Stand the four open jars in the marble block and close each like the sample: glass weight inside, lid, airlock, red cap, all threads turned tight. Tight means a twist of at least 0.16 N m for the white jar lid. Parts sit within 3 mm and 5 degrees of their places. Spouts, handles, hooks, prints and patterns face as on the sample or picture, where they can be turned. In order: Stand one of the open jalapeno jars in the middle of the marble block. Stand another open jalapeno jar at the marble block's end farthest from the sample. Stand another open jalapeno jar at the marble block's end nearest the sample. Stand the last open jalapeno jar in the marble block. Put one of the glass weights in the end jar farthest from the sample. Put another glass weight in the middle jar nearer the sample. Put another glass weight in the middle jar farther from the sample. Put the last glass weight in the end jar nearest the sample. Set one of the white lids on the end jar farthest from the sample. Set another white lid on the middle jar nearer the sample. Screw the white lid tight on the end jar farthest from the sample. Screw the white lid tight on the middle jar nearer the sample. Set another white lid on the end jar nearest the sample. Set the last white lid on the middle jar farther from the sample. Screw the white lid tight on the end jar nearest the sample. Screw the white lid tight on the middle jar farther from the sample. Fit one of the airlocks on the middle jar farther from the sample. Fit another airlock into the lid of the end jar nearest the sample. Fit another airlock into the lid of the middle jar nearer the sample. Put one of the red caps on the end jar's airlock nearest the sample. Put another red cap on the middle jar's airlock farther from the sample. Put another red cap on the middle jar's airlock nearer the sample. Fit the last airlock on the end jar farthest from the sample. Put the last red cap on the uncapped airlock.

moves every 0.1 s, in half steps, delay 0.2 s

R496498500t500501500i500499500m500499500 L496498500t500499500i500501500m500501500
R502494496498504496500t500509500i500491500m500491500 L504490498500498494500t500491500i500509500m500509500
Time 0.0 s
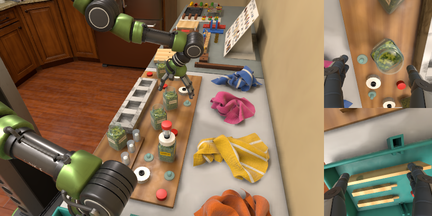C538 R457641310500600500592500462126t500425646i512574647m488574647e398555334 L510641456500600500408500538126t500575645i512426647m488426647e444556456

R512486490496510488500t500512500i500488500m500488500 L518480498498494486500t500488500i500512500m500512500
R524478484492518480500t500511499i500489499m500489499 L534468496496488478500t500489500i500511500m500511500
R530470480490524476500t500510499i500490499m500490499 L548458494494482470500t500489500i500511500m500511500
R530464478490528474500t500511500i500489500m500489500 L552452492494476466500t500489500i500511500m500511500
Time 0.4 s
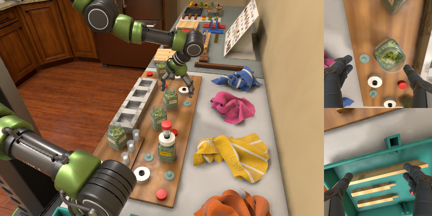C538 R459640309503600499591497459111t500435646i512563647m488563647e397556334 L512640455504600500407504537112t500565646i512436647m488436647e443557456

R530460478492532474500t500512500i500488500m500488500 L552448492494472466500t500489500i500511500m500511500
R526458478494534476500t500512500i500488500m500488500 L548446492492470468500t500489500i500511500m500511500
R524458480496536478500t500512500i500488500m500488500 L542446492490468470500t500489500i500511500m500511500
R518458482498536480500t500512500i500488500m500488500 L538446492488464472500t500489500i500511500m500511500
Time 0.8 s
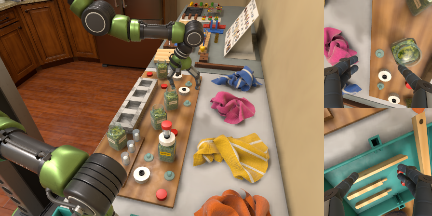C538 R465635305516598492582482445084t500449645i512550647m488550647e392560335 L521632454522598498405522524086t500553646i512449647m488449647e440560457

R514458484500538480500t500505500i500496500m500496500 L532448492488462476500t500489500i500511500m500511500
R510458486502538482500t500521496i500484498m500484498 L526450492486462480500t500494499i500505499m500505499
R508456488504540484500t500504500i500497500m500497500 L522452492484462482500t500478495i500517497m500517497
R502458490508540486500t500519496i500484498m500484498 L516454490482462486500t500493499i500505499m500505499
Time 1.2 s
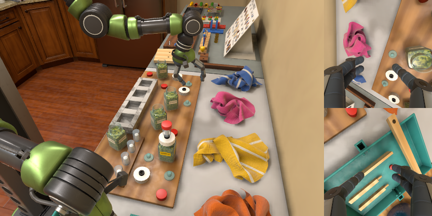C538 R468628302525596486566473430061t500460645i512539647m488539647e388563335 L528624453537593499407537503060t500539646i512462647m488462647e437563458

R500458492510540488500t500494502i500503501m500503501 L512456490482460488500t500481496i500515498m500515498
R494458494510540490500 L506458488482460492500t500509502i500494501m500494501
R490460496512540492500t500490502 L502458488480460494500
R486460500512538492500 L496460488480460496500
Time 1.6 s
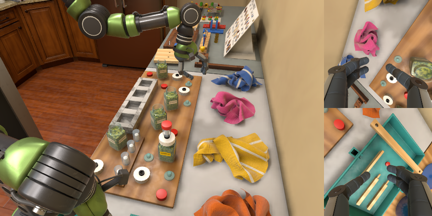C538 R469621300529594484546471416042t500471645i512530646m488530646e385565335 L531616452544590499412543479032t500523643i512474645m488474645e435564459

R484460500514538494500 L492462488478460500500
R480462502516538496500 L488464488478460502500
R476464502516538498500 L484466488478462504500
R474464504518538500500 L480468488478462506500
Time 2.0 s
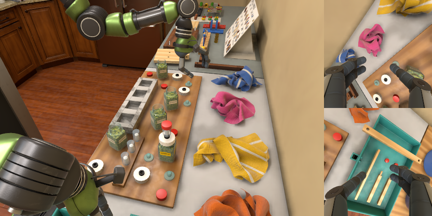C538 R468615300529594484526476406053t500464646i512535647m488535647e381567335 L531610449546589499421541455053t500536645i512465646m488465646e433565460

R470466506518538500500 L478468488478462508500
R464468506518538502500 L474470488478462510500
R460468506518538504500 L470470488478464512500
R456470506516538504500 L464472488478464514500
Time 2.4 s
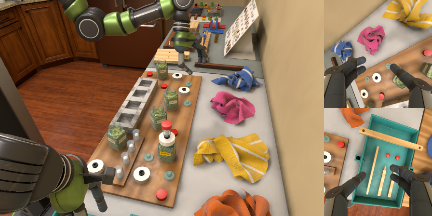C538 R464609301526596487504486401053t500464646i512535647m488535647e378569335 L528605447543590498432532434053t500536645i512465646m488465646e431567461

R452472506516538506500 L460472490480464516500
R450476506516538508500 L456476492482464518500
R446478508516536510500 L452478494482464518500
R444480506514538510500 L448480496484464520500
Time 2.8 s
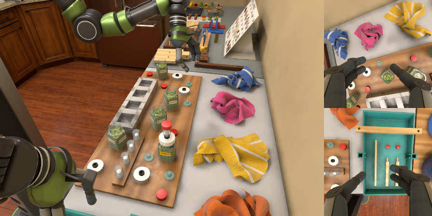C538 R457604302521597491483495402053t500464646i512535647m488535647e373572336 L523601445537593496445518418053t500536645i512465646m488465646e428568462

R440482508514538512500 L444480498486464520500
R438486508512538512500 L440484500488466522500
R436490508510538514500 L436488502490466522500
R436492506508538514500 L432494505494464524500
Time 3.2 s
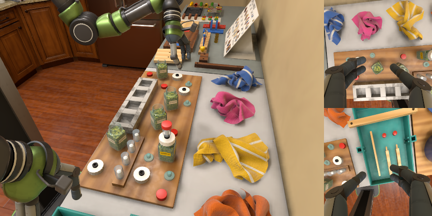C538 R448601303514599496463501407053t500464646i512535647m488535647e368574337 L514598445527596494462505408053t500536645i512465646m488465646e424571462

R438494506508538514500 L428496507496464524500
R442496506506538512500 L426500509500464524500
R448498504506538510500 L426504509502464524500
R456498504504540508500 L430506509504462522500
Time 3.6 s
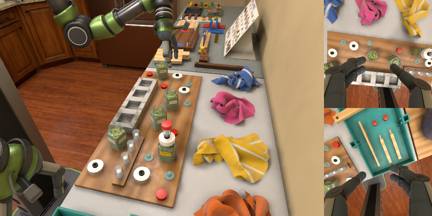C538 R437600304506600498443502418053t500464646i512535647m488535647e362577340 L503597445516599495481498402053t500536645i512465646m488465646e418574463

R462498500502542506500 L434510507504462520500
R468498500500542504500 L444510506504460516500
R472498498500542502500 L454508502502458512500
R476498498500540502500 L466508500502458506500
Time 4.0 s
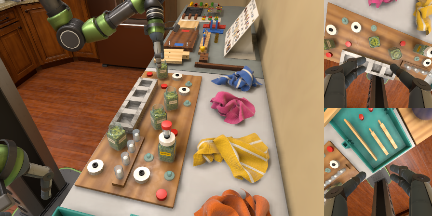C538 R430600304501600500426501433053t500464646i512535647m488535647e357578343 L492598447504600498503498400053t500536645i512465646m488465646e410577463

R480498498500534500500 L474506498502462504500
R486498498500526500500 L484504498502472500500
L490502498500484500500
hold
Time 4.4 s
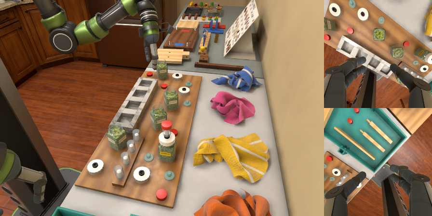C538 R426600304500600500413500452053t500464646i512535647m488535647e352580347 L486600447500600500527500404053t500536645i512465646m488465646e402579462

hold
hold
hold
hold
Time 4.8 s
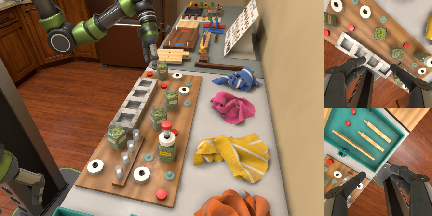C538 R426600303500600500411500454053t500464646i512535647m488535647e351580347 L486600447500600500530500405053t500536645i512465646m488465646e401579462

R494498502 L496498502
L494498502
hold
hold
hold
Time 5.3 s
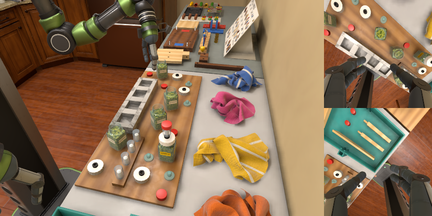C538 R426600304500600500411500454053t500464646i512535647m488535647e351580347 L485600447500600500530500405053t500536645i512465646m488465646e401579462

hold
B501504502
B502514506
B504528511
B505541516
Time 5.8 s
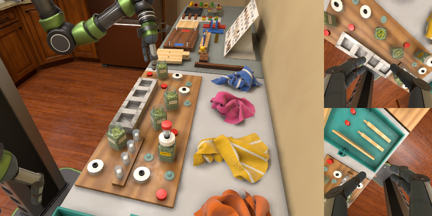C538 R426600304500600500411500454053t500464646i512535647m488535647e351580348 L485600447500600500530500405053t500536645i512465646m488465646e401580462

B506551521
B507557524
B508559525
B508557524
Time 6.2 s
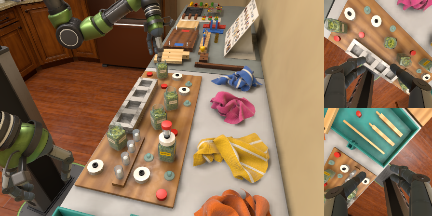C538 R441600325500600500414500449053t500464646i512535647m488535647e366580367 L493600471500600500535500406053t500536645i512465646m488465646e409579485

B506552521
B505543518
B504532513
B503518508
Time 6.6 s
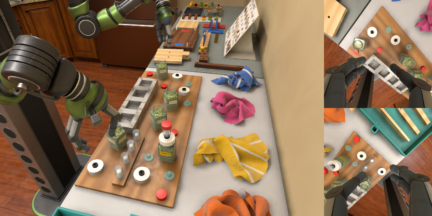C538 R457600350500600500417500444053t500464646i512535647m488535647e378580384 L500600499500600500541500409053t500536645i512465646m488465646e414580504

hold
hold
hold
hold
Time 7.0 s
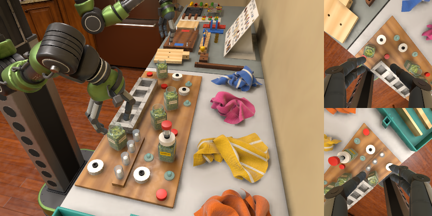C538 R463599362500600499419500442053t500464646i512535647m488535647e383580393 L502600512500600499543499410053t500536645i512465646m488465646e416580514

hold
hold
hold
hold
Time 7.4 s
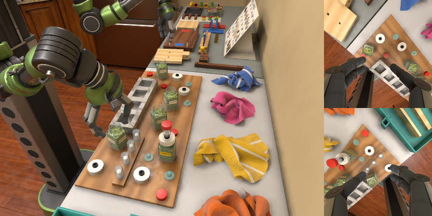C538 R463600359500600500418500442053t500464646i512535647m488535647e383580393 L502600509500600500543500410053t500536645i512465646m488465646e416580513

hold
hold
E493502
E472508
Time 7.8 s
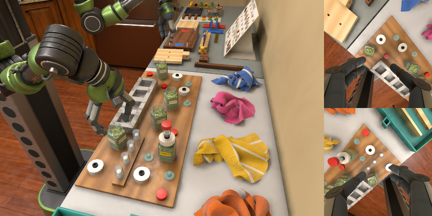C538 R463600360500600500418500442053t500464646i512535647m488535647e383580393 L502600510500600500543500410053t500536645i512465646m488465646e416580513

E445516
E426521
E428521
E451514
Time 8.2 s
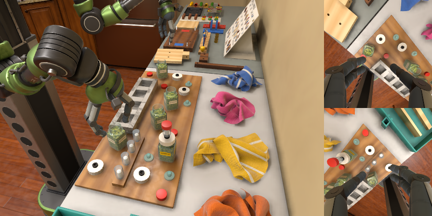C538 R463600360500600500418500442053t500464646i512535647m488535647e383580393 L502600510500600500543500410053t500536645i512465646m488465646e416580513

hold
hold
hold
hold
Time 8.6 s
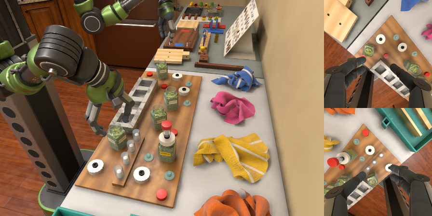C538 R463600360500600500418500442053t500464646i512535647m488535647e383580393 L502600510500600500543500410053t500536645i512465646m488465646e416580513

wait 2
R498498500 L498498500
R498492500e502492500 L498492500e502492500
R498484500e502486500 L498484500e502486500
R498482500e502482500 L498482500e502482500
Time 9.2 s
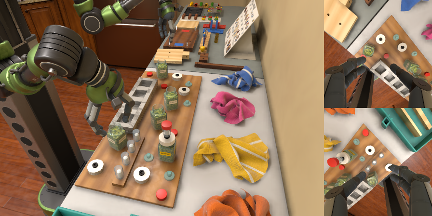C538 R463600360500600500418500442053t500464646i512535647m488535647e383580393 L502600510500600500543500410053t500536645i512465646m488465646e416579513

hold
hold
hold
hold
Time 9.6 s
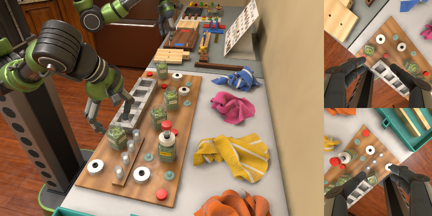C538 R463597360500600500418500442053t500464646i512535647m488535647e383578393 L502597510500600500543500410053t500536645i512465646m488465646e416577513

R493510514500502500500 L493516505500490500500
R488524531500504500500 L488534513500480500500
R481544557500508500500 L480560520500468500500
R475558578500510500500 L475574527500460500500
R470572594500514500500 L471586530500454500500
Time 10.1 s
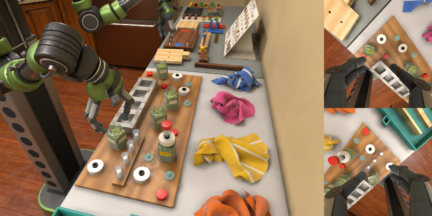C538 R462600363500600500418500443053t500464646i512535647m488535647e381578394 L501601511500600500548500413053t500536645i512465646m488465646e414578513

R467578602500514498500 L472588532500452500500
R467580602500514498500 L475586529500454500500
R466578598500514498500 L476578525500456498500
R470570587500512500500 L482564520502466498500
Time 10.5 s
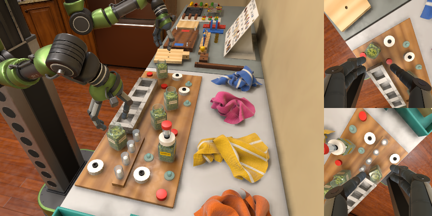C538 R457613380500600500413500450053t500464646i512535647m488535647e365580404 L497616516499600499571500430053t500536645i512465646m488465646e402579511

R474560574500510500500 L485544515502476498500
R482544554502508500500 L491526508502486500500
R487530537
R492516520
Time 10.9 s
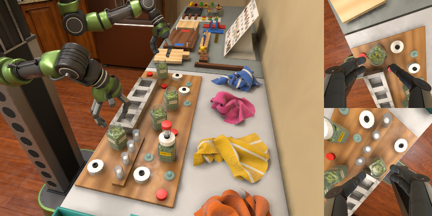C538 R454623392500600499411499455053t500464646i512535647m488535647e356579406 L495625519500600500581500442053t500536645i512465646m488465646e397580510

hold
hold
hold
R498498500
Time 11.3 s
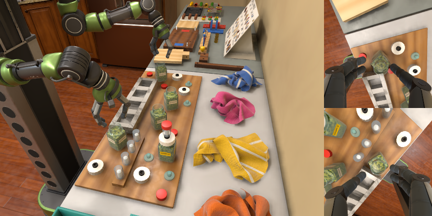C538 R452626395500600500410500457053t500464646i512535647m488535647e353578406 L494626519500600500582500443053t500536645i512465646m488465646e396580510

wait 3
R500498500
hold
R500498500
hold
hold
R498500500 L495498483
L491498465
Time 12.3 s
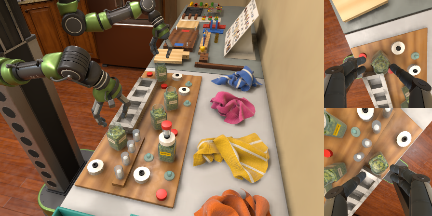C538 R453626396500600500410500457053t500464646i512535647m488535647e353578406 L494626519500600500582500443053t500536645i512465646m488465646e396580510

L489498455
L490498459
L493498475
hold
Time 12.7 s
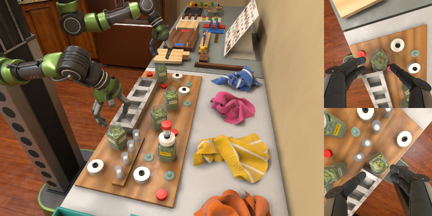C538 R453626396500600500410500457053t500464646i512535647m488535647e353578406 L494626515500600500582500443053t500536645i512465646m488465646e395580510

L497498496498500498500
hold
hold
L498498500500500500500
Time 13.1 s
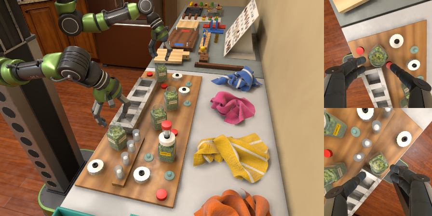C538 R453626396500600500410500457053t500464646i512535647m488535647e353578406 L493625512500600500582500443053t500536645i512465646m488465646e393580510

hold
R498502500 L498502500
R498516500 L500516500
R496532499498502498500 L500532500
R496544499 L500544498
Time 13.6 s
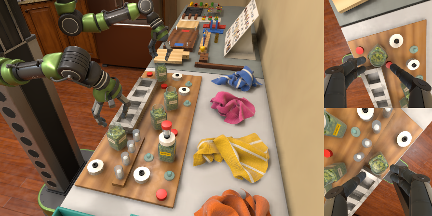C538 R453626396500600500410500457053t500464646i512535647m488535647e353578406 L493626512500600500582500443053t500536645i512465646m488465646e393580510

R496546499t500504500i500496500m500496500 L498548498t500496500i500504500m500504500
R498540500t500505500i500495500m500495500 L498540498t500495500
R498528500t500505500i500495500m500495500 L498530500502500500500t500495500i500504500m500504500
R498516500t500505500i500495500m500495500 L498516500t500495500i500504500m500504500
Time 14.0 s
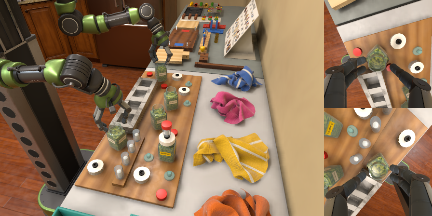C538 R453633395500600499409500458050t500466646i512533647m488533647e352578406 L493633512500600500582500443050t500534645i512467646m488467646e393580510

Rt500506500i500495500m500495500 Lt500495500i500504500m500504500
Rt500506500i500495500m500495500 Lt500495500i500504500m500504500
Rt500501500i500499500m500498500 Lt500495500i500504500m500504500
Rt500506498i500495499m500496499 Lt500498499i500501500m500501500
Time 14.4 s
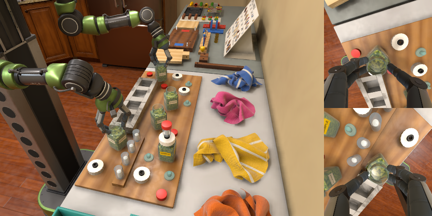C538 R453635395501600499409500457039t500472646i512528647m488528647e352578406 L493636512500600500582500443039t500528645i512471646m488471646e393580510

Rt500512496i500491497m500491497 Lt500492498i500506499m500506499
Rt500516494i500487496m500488496 Lt500487496i500510498m500510498
Lt500485495i500511497m500511497
R498490500t500515495m500488497 L498492500t500484495i500512497m500512497
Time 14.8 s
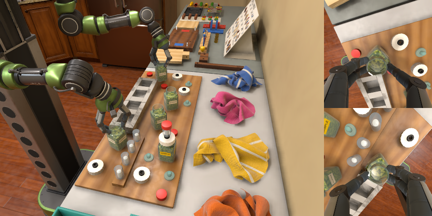C538 R453636395500600499409500457036t500473645i512527647m488527646e352578406 L493636512500600500582500443037t500527645i512472646m488472646e393580510

R498474500t500515496 L496482501
R500450508500498500500 L493464497500502500500t500485496
R502424522500494500500 L490444492500506500500
R507414544500490500500 L482432479500512500500
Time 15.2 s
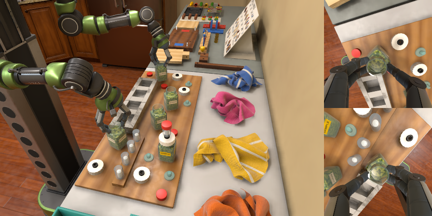C538 R453634395500600499409500457036t500473645i512527646m488526646e352578406 L493634512500600500582500443036t500526645i512473646m488472646e393580510

R511422567500484500500 L473432467500518500500
R516446591500480500500 L462444454500524500500
R520470610500476502500 L455460446500530500500
R522490622500472502500 L448476441500534502500
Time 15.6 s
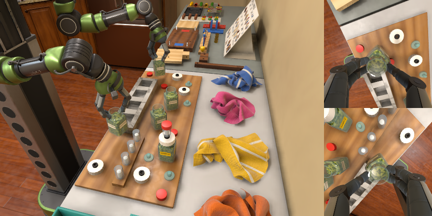C538 R454622403500600499412500452036t500473645i512527646m488526646e353578405 L490625508500600501578500438036t500526645i512473646m488472646e392580509

R523502628500472500500 L445486438500536502500
R521508628500472500500 L447494439498534502500
R523510624502472500500 L448502441498532500500
R520510610502474500500 L453506448498530500500
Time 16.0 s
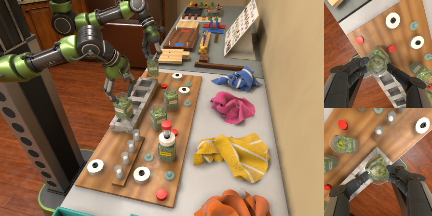C538 R458620422500600498420499439036t500473645i512527646m488526646e359579402 L482621499500600501565501424036t500526645i512473646m488472646e387579510

R517514595502478500500 L460512455500524500500
R510516571502484500500 L471514467500518500500
R507516547502490500500 L480514480500512500500
R501514526502494500500 L487512488
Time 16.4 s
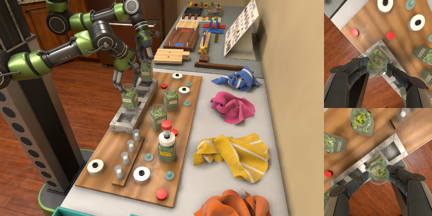C538 R462623442500600498430499428036t500473645i512527646m488526646e368580403 L475623490500600501551501414036t500526645i512473646m488472646e381578511

R500506512
hold
hold
hold
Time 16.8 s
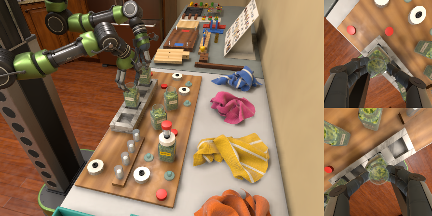C538 R462625445500600499432499426036t500473645i512527646m488526646e370580404 L474625488500600501549501413036t500526645i512473646m488472646e380578511

hold
hold
hold
hold
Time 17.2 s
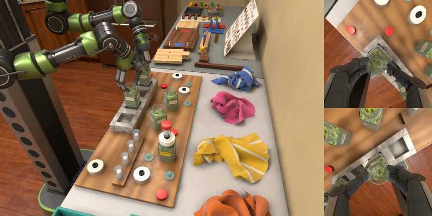C538 R463625445500600499432499426036t500473645i512527646m488526646e370580404 L474625488500600501549501413036t500526645i512473646m488472646e380578511

hold
R496498499
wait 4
R498500500498502500500 L498500498500498500500
R498504500 L500504498500498502500
R498508500 L498508498
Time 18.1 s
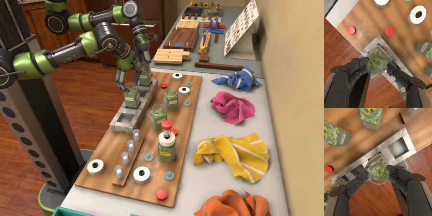C538 R462625445500600499432499426036t500473645i512527646m488526646e370580404 L474625488500600501549501413036t500526645i512473646m488472646e380578511

R498512500 L498510500
R498512500 L498510500500498500500
R496512501 L498512500
R496512499 L498512498
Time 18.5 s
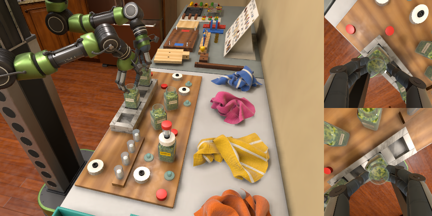C538 R462627445500600498432498427036t500473645i512527646m488526646e370580404 L474627488499600501550502413036t500526645i512473646m488472646e380578511

R498512498 L496514499
R498496500 L498496500
hold
hold
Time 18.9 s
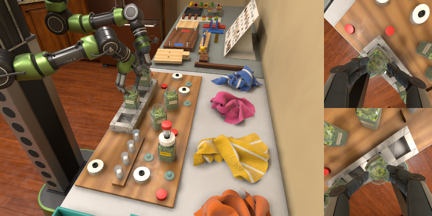C538 R462629445500600498432499427036t500473645i512527646m488526646e369580404 L474628488499600501550501413036t500526645i512473646m488472646e380578511

hold
L496498501
hold
hold
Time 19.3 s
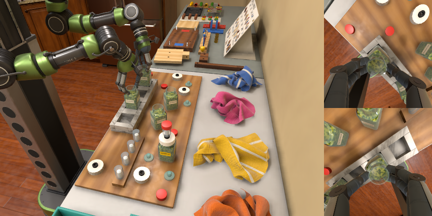C538 R462628445500600498432499427036t500473645i512527646m488526646e370580404 L474627488499600501550501413036t500526645i512473646m488472646e380578511

L496492501
L498486500
L498484500
hold
